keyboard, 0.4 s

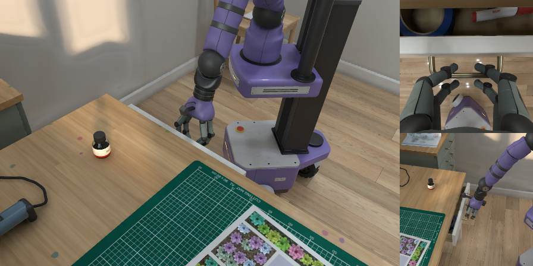R 14 718 769, -18 96 -23, -79 0 61, 30, tips 19 -23 147, 18 23 147, -18 23 146, -18 -23 146. Camera 1373, 4 66 75, 100 -6 0

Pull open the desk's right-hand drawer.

> d52 w66 i4 l3 x1 thumb 0 -1 -1
